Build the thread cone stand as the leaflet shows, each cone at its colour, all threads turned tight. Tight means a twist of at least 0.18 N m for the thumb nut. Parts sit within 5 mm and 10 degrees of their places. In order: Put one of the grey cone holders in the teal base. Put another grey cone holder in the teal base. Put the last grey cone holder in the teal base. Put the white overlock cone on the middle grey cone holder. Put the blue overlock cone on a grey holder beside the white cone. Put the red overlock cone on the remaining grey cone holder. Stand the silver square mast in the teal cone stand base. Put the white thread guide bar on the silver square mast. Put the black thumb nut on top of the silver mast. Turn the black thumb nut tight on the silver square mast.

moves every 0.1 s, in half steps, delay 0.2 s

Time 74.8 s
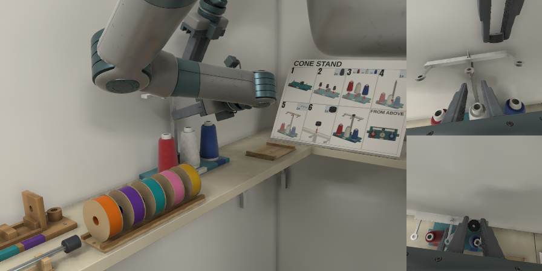C514 R486525528461587532564500577027e592439528 L482551517426531560563500577032e466508427

R461512465
R480518481
R490514489
hold
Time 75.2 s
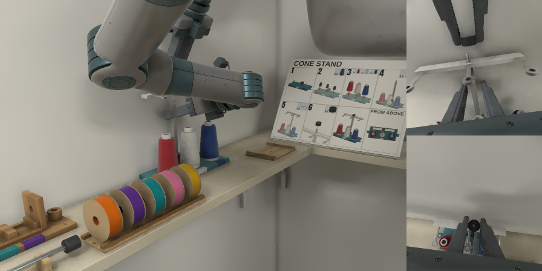C514 R478526521461587532564500577027e580438525 L477552521427531560563500577032e465507427

hold
hold
hold
hold
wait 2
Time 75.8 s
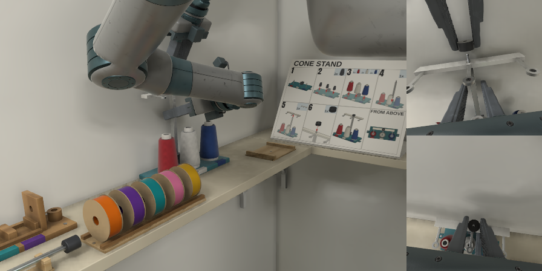C514 R477527521461587532563500577027e579440525 L477552521427531561564500577032e464507427

R501498497
hold
R503502496
R503506496502500499500
R503508496
R501510497
R501512497
R501512497
